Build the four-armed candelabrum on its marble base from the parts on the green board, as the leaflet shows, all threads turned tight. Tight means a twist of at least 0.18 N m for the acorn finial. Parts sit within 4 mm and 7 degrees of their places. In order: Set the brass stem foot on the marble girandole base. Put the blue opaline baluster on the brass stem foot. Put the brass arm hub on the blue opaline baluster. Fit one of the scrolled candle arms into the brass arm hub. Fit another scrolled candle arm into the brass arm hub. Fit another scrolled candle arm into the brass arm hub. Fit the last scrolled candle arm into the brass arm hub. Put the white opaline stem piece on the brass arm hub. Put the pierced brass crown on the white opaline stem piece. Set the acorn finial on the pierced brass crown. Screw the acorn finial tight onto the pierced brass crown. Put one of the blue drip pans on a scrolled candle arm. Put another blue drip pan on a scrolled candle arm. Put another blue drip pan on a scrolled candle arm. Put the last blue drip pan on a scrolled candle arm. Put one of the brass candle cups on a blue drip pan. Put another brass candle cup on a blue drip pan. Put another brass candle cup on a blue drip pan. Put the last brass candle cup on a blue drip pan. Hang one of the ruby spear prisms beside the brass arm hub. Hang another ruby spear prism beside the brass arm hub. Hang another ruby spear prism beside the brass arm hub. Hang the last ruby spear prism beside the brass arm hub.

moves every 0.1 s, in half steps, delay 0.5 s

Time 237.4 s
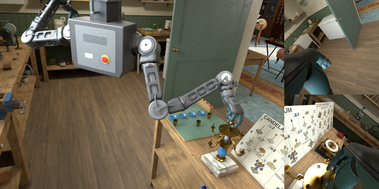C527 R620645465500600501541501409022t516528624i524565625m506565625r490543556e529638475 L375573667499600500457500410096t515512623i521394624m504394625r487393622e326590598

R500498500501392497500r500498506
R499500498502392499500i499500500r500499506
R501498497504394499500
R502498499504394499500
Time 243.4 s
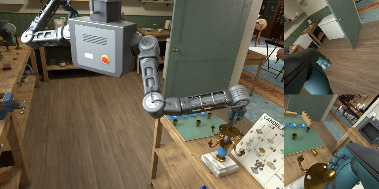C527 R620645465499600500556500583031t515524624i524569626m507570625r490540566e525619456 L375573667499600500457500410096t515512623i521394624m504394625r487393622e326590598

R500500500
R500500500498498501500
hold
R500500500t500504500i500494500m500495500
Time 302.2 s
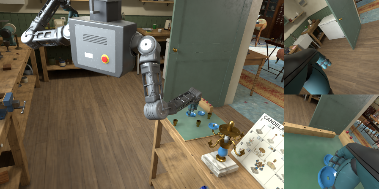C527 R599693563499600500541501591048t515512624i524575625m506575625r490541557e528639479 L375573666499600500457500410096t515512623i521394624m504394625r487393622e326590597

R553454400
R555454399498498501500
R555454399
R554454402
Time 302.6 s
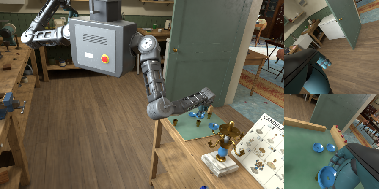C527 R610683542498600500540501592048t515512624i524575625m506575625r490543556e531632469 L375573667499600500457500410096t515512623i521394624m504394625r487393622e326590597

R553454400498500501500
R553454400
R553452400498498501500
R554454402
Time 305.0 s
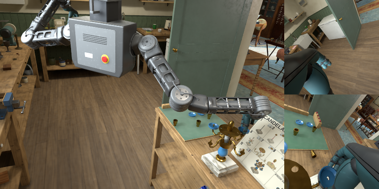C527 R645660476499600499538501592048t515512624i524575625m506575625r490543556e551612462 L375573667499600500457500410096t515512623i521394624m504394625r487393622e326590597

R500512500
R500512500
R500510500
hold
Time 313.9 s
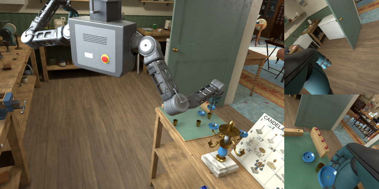C527 R632675559499600502553499585048t515514624i524577625m506577626r490542556e552631481 L375573667499600500457500410096t515512623i521394624m504394625r487393622e326590597

R521430393500510500500
R514430394500510500500
R510432393500510500500
R505436391500510500500
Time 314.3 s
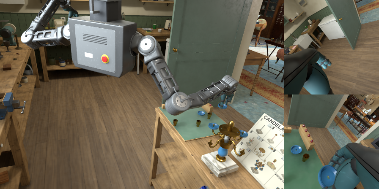C527 R640660538498600502559499581048t515514624i524577625m506577626r490542556e552626474 L375573667499600500457500410096t515512623i521394624m504394625r487393622e326590597

R499448387501510502500
R494464380501510502500
R489488378500510500500
R484512377500508500500
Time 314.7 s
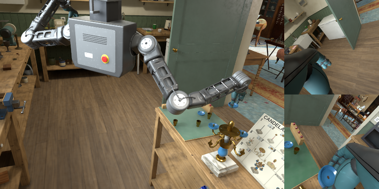C527 R645645516499600503564498576048t515514624i524577625m506577626r490542556e551622469 L375573667499600500457500410096t515512623i521394624m504394625r487393622e326590597

R479532381500508500500
R474546384498510501500
R467554388498510501500
R462556390500510500500
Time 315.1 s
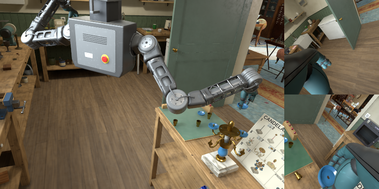C527 R645634493499600505570498572048t515514624i524577625m506577626r490542556e548618464 L375573667499600500457500410096t515512623i521394624m504394625r487393622e326590597

R459554396500508500500
R457554405500508500500
R465554428500506500500
R484552459
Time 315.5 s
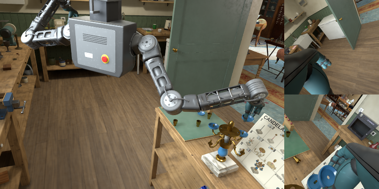C527 R641639468499600505574497567048t515514624i524577625m506577626r490542556e542618461 L375573666499600500457500410096t515512623i521394624m504394625r487393622e326590597

R498538484
R503518497
hold
hold
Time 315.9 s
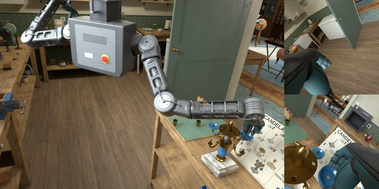C527 R632651446499600506578497562048t515514624i524577625m506577626r490542556e536619459 L375573666499600500457500410096t515512623i521394624m504394625r487393622e326590597

hold
hold
hold
R501502502497500499500
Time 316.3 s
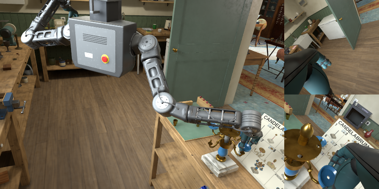C527 R630659441499600506579497561048t515514624i524577625m506577626r490542556e535620460 L375573667499600500457500410096t515512623i521394624m504394625r487393622e326590597

R503504503
R503506503
R500508500
R500510500
R500512500
R500512500
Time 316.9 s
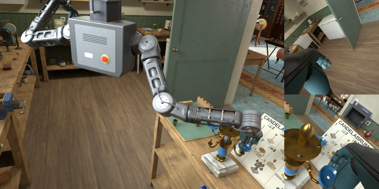C527 R630659441499600505579498561048t515514624i524577625m506577626r490542556e535620460 L375573667499600500457500410096t515512623i521394624m504394625r487393622e326590597

R500510500
R498512501
R500510500
R500512500
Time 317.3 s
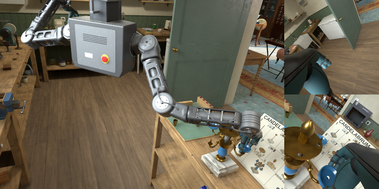C527 R630661441500600504579498561048t515514624i524577625m506577626r490542556e535621460 L375573667499600500457500410096t515512623i521394624m504394625r487393622e326590597

R501510502
R501510502
R500510500
hold
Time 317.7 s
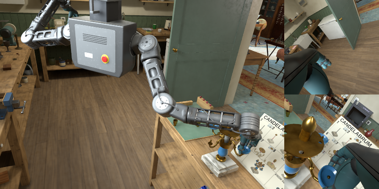C527 R630663441500600504579498561048t515514624i524577625m506577626r490542556e535622461 L375573667499600500457500410096t515512623i521394624m504394625r487393622e326590597

hold
R500500500
hold
hold
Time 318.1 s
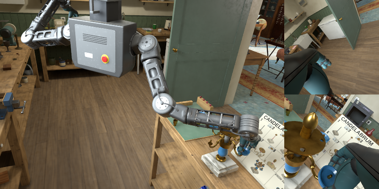C527 R630665441500600504579498561048t515514624i524577625m506577626r490542556e535622461 L375573667499600500457500410096t515512623i521394624m504394625r487393622e326590597

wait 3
R498500501t500507499i500497499m500497499r500501500
Rt500501500i500499500m500499500r500501500
Rt500498500i500502500m500502500r500499500
Rt500496500i500504500m500504500r500499500
Rt500492500i500510500m500511500r500499502
Ri500508500m500509500r500499505
Rt500496500r500498506
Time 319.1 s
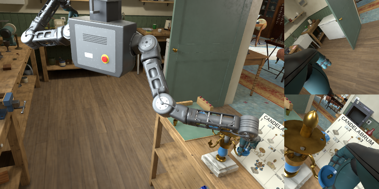C527 R630666441500600504579498561048t515514624i524577625m506577626r490542556e535622461 L375573667499600500457500410096t515512623i521394624m504394625r487393622e326590597

Rt501500500r500499506
Rm501500500r500500505
Rr500500503
R501488502
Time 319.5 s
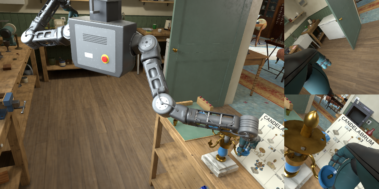C527 R630666441500600504579498561058t514509624i524582625m506582626r490542557e535622461 L375573667499600500457500410096t515512623i521394624m504394625r487393622e326590597

R502462506
R514442525499498498500
R537438556499496498500
R551442585498492501500
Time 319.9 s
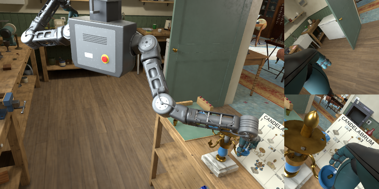C527 R630666441500600504579498561067t515506624i524587625m506588626r490540564e535622461 L375573667499600500457500410096t515512623i521394624m504394625r487393622e326590597

R556442600498490501500
R552444604500490500500
R546444607500490500500
R540450609500490500500
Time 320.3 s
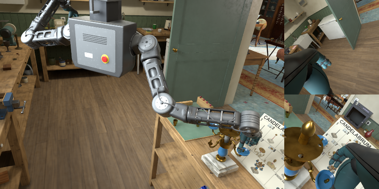C527 R631659443500600504579497562066t515506624i524587625m507588626r490540566e534621460 L375573666499600500457500410096t515512623i521394624m504394625r487393622e326590597

R536462615500490500500
R530482621500490500500
R526506623500490500500
R521528621500490500500
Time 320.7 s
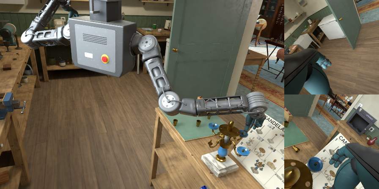C527 R642647462500600503575498566066t515506624i524587625m507588626r490540566e542619462 L375573666499600500457500410096t515512623i521394624m504394625r487393622e326590597

R515548616500490500500
R510558614502490499500
R506562614502490499500
R501562613500490500500e515514528
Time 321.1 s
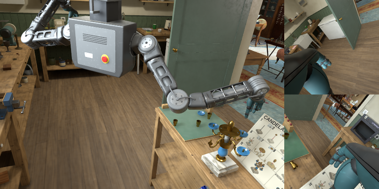C527 R650639486499600502570499572066t515506624i524587625m507588626r490540566e551618466 L375573667499600500457499410096t515512623i521394624m504394625r487393622e326590597

R496562611499490498500e515512528
R491564609499490498500
R485564611502490499500
R481564611500490500500
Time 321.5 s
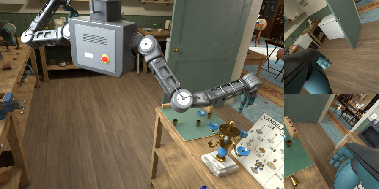C527 R653648510499600502564499576066t515506624i524587625m507588626r490540566e556621472 L375573667499600500457499410096t515512623i521394624m504394625r487393622e326590597

R476562610500490500500
R469562609500490500500
R464564606500490500500
R459564604499490498500
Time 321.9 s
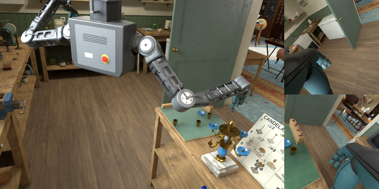C527 R653661534499600501559500581066t515506624i524587625m507588626r490540566e560624479 L375573666499600500457499410096t515512623i521394624m504394625r487393622e326590597

R456564603501490497500
R452564598502490499500
R451560590500490500500
R455552578500492500500
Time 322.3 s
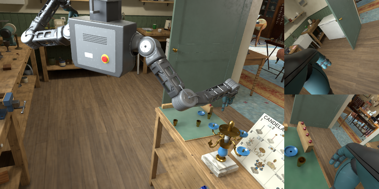C527 R648674557499600501553500585066t515506624i524587625m507588626r490540566e562628488 L375573667499600500457499410096t515512623i521394624m504394625r487393622e326590597

R463538559500494500500
R476526537
R489512515
hold
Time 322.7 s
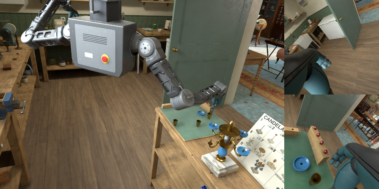C527 R639687578499600500546500589066t515506624i524587625m507588626r490540566e562633498 L375573667499600500457499410096t515512623i521394624m504394625r487393622e326590597

hold
hold
R494518507500498500500
R487538511502498499500
